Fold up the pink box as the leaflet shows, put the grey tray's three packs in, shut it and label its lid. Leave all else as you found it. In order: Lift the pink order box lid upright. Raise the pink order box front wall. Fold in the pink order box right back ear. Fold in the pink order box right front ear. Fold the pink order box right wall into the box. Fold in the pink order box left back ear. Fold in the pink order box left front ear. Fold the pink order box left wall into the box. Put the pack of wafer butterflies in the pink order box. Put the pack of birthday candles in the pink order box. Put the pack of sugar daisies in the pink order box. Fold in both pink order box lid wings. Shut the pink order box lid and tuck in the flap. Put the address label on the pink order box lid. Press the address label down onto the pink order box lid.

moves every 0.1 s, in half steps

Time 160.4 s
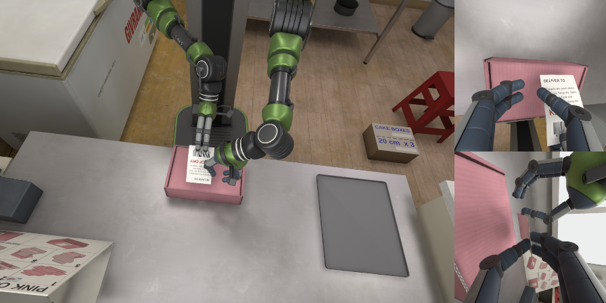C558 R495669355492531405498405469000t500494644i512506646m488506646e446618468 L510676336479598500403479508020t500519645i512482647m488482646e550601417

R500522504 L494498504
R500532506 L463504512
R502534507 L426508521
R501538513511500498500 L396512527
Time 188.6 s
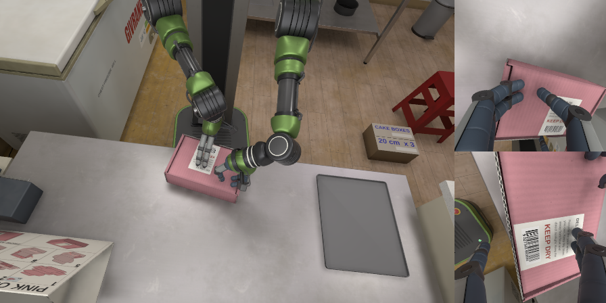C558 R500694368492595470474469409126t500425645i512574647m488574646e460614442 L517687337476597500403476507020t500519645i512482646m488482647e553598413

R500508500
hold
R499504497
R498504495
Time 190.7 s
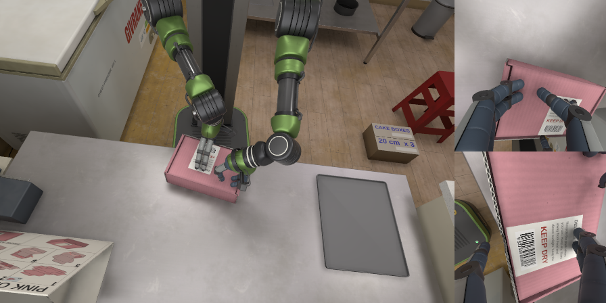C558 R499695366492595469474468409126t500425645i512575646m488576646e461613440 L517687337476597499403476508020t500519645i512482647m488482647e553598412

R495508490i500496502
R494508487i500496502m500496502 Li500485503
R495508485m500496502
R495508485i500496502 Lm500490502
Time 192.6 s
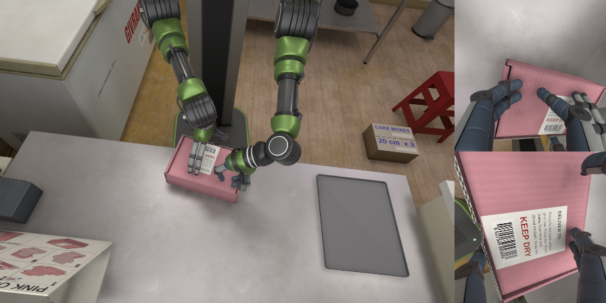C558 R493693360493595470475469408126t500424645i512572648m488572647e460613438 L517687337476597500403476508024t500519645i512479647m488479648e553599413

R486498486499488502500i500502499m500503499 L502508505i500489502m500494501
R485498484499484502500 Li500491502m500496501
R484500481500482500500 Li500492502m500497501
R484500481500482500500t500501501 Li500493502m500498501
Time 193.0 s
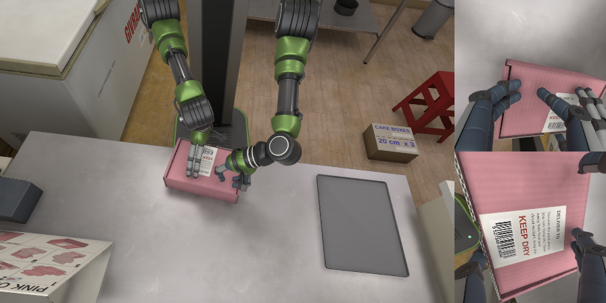C558 R491693358495595469482469407126t500424645i512574647m488574647e460612436 L517687337476597499403476508024t500519645i512478647m488478648e553599413

R485500482500482500500 Li500494502
R487500484500484500500t500502501 Li500495502m500499501
R490500488500486500500 Li500496502m500499500
R493500491500490500500 Li500496502m500499500
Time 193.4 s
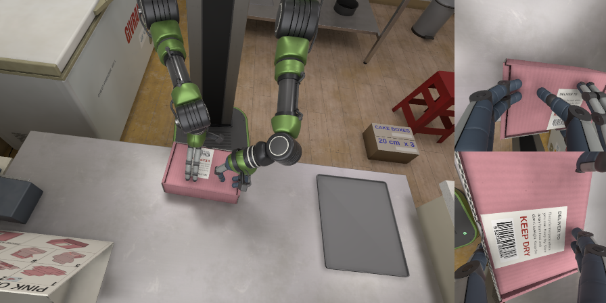C558 R490693355497595469490469405126t500425646i512574647m488574647e460612434 L517687337476597499403476508023t500519645i512479647m488480647e553599413

R496500494t500502500 Li500496502m500499500
Li500496502m500500501
Li500496501m500501500
Li500496501
Li500497502
Rt500500501
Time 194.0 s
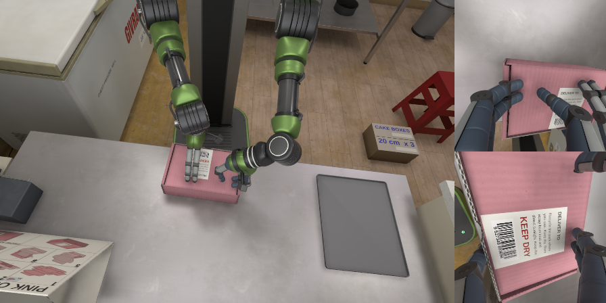C558 R489693355498595469492469405126t500426645i512574647m488574647e460611433 L517687337476597499403476508021t500519645i512481647m488482647e553599413

hold
Lm500500499
Lm500501500
R499498502t500501500 Li500496501
hold
hold
Li500497502
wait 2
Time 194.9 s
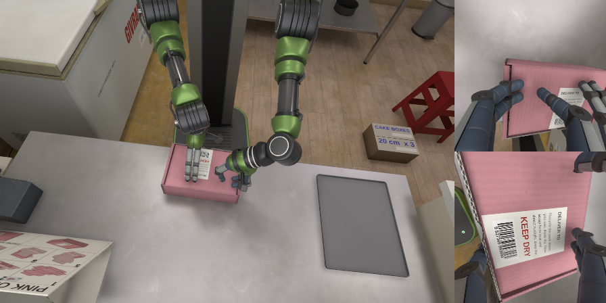C558 R489693355498595469492469405126t500425646i512574647m488574647e460611433 L517687337476597499403476508020t500519645i512482647m488482647e553599413

R508498524500502500500 L498506506
R518498548500504500500 L498508506
R528500573 L498510506
R532502580500504500500 L498512506m500499500
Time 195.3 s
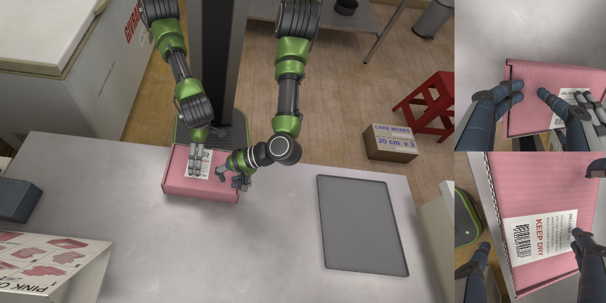C558 R492693362497595469490469405126t500425646i512574647m488574647e459613438 L517687337476597499403476507020t500519645i512482647m488483647e553599413

R524510562t500499500
R514518537 Li500496502
R505524515
R500524504 Lm500498500
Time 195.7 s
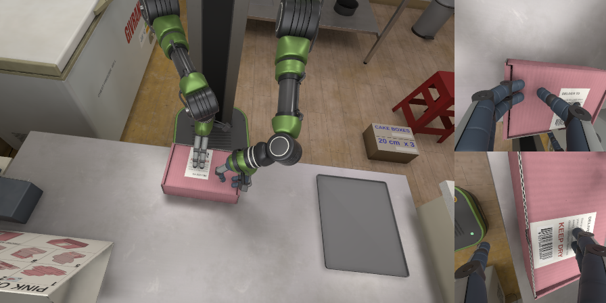C558 R495695368497595469489469406126t500424646i512575646m488575646e458615444 L518687337476597499403477507019t500519645i512483646m488483646e553598412

Li500495502m500497500
L495510507m500497501
Rm500497502 Lm500497501
Ri500496502m500496502
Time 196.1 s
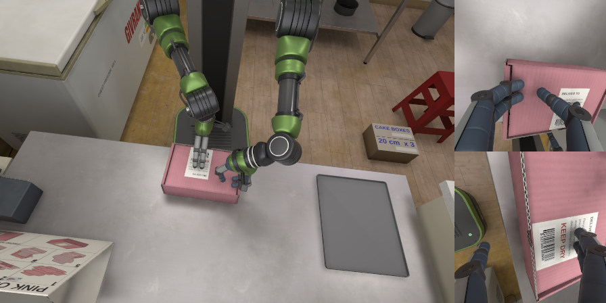C558 R495696368497594467489467406126t500424646i512577645m488577645e458615444 L517687337476597499403477507020t500519645i512482646m488482646e553598412

R498498499i500495502m500495502 Li500495503
R497486501m500494502
R498482510i500494502m500494502
R500482522i500495502m500494502
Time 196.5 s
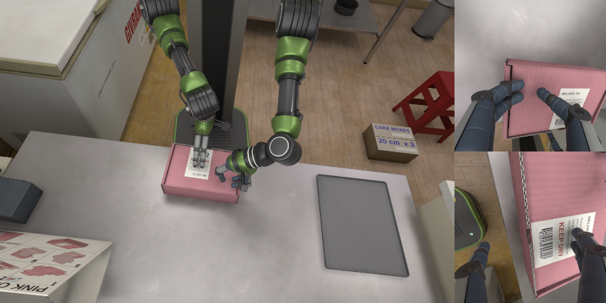C558 R495694369497595468489468406126t500424646i512573647m488573647e458615445 L518687337476597499403477507020t500519645i512483646m488483646e553598413

R501488537i500499501m500498501 Lm500497502
R503494544i500502500m500502500 Li500494503
R504506536i500502499m500503499
R502518522 Li500494503m500496502
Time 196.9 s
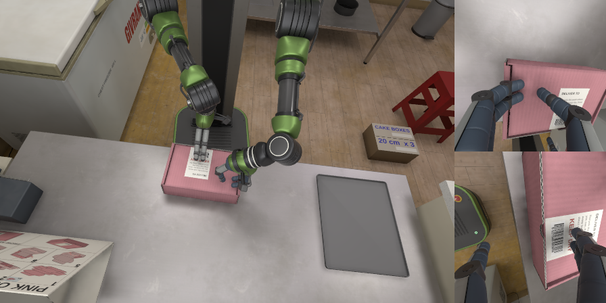C558 R495694374497595469490469406126t500424646i512573647m488573647e456616449 L517687337476597499403477507020t500519645i512482646m488482646e553598413

R501522509
R499524504 Li500494503
hold
Ri500499501
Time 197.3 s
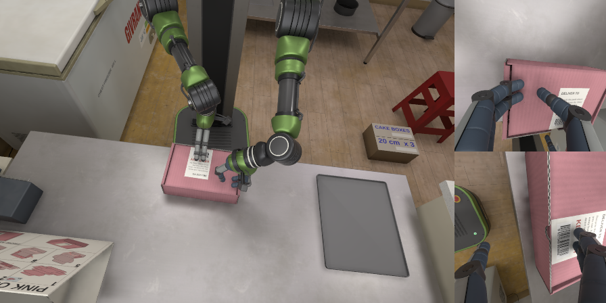C558 R495696375497595468489468406126t500424646i512576645m488577645e456616450 L517687337476597499403477508020t500519645i512482647m488482647e553598412

hold
R498508499i500497502m500496502
R498498499i500495502m500495502
R497486501m500494503
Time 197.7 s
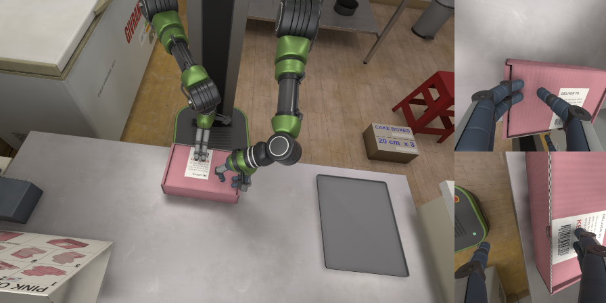C558 R495696375497594467490467406126t500424646i512577645m488577645e456616451 L517687337476597499403477507020t500519645i512482647m488482647e553598412

R499482508i500494503
R501482520m500495502
R504488536i500498501 Lm500496501
R505496544i500501499m500501499
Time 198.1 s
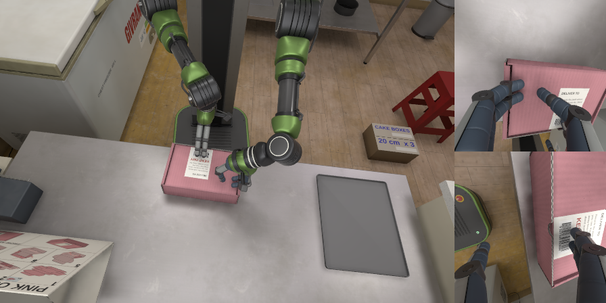C558 R496693378497595469490469406126t500424646i512572648m488571648e455617452 L517687337476597499403477507020t500519645i512482647m488482647e553598413

R503506537
R502516524i500502499m500503499
R501522509
R499524504
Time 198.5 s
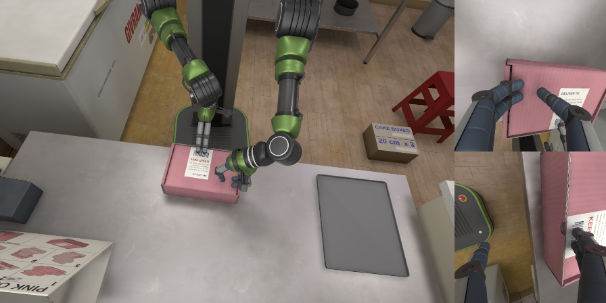C558 R496695382497595469490469406126t500424646i512575646m488575646e454617455 L517687337476597499403477507020t500519645i512482647m488482647e553598413

hold
R497514501
Rm500497501 Lm500496501
Ri500496502 Li500494502
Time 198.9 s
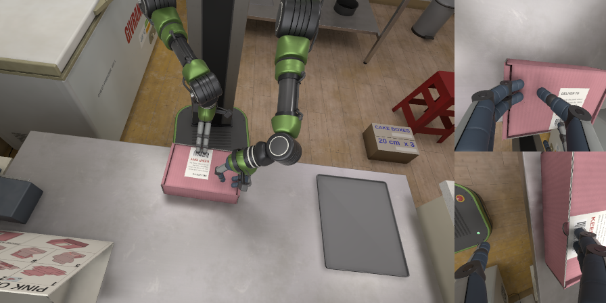C558 R496696382497594467490467406126t500424646i512577645m488577645e453617456 L517687337476597499403477507020t500519645i512482647m488482647e553598412

Rm500495502
Ri500495502
Ri500494502m500494503
Rm500493503
R498506499i500493503 L498508506
R498492499m500493503 L498496506i500494503
R498476499504500500500i500493503m500492503 L498480506
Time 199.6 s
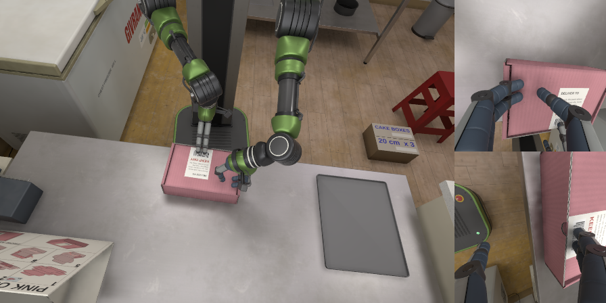C558 R496696382497594467490467406126t500424646i512575646m488575646e453617456 L517687337476597499403476508021t500519645i512481647m488481647e553598412

R497456501497500501500i500493503 L498458506
R496438505489500502500 L504436508t500504500i500491501m500496500
R481426510478500502500i500501500m500501500 L524424522t500513500i500489498m500490499
R460422517471500504500i500504499m500504499 L548420537t500520500i500484498m500482499
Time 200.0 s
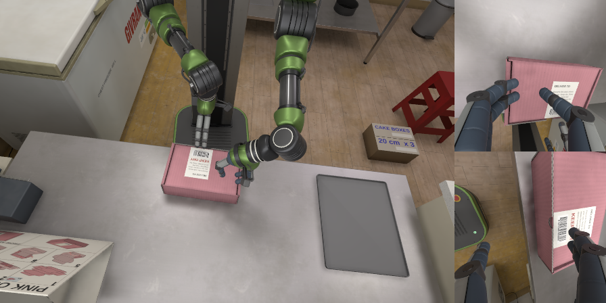C558 R495687382496592461490461408126t500424646i512570648m488570648e451618460 L519678338476597500403476508037t500526646i512471648m488474647e554603419

R439424520469500503500i500504498m500504498 L570428548t500525500i500479498m500476499
R428430520469500503500m500503499 L583436552t500519500
R420438519471500504500 L590446557
R416446520475500504500 L590454557
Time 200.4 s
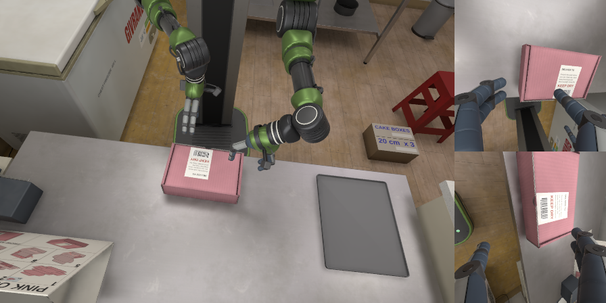C558 R485677384495586449491448415126t500424646i512573647m488574647e443618473 L529669345476597499403476507077t500547646i512454647m488454646e558609430

R409452521477500504500 L579462551
R409456521480502503500 L566470542
R419462521482502504500 L543480529
R434470516486502503500
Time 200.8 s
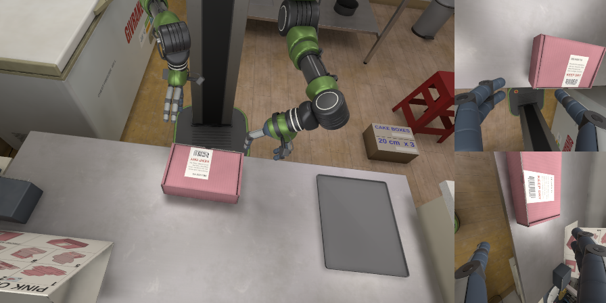C558 R470669387494579438491438422126t500424646i512574647m488574647e439616486 L541664352476597500403476507079t500549646i512452647m488452646e561612437

R457482512490500503500
hold
hold
hold
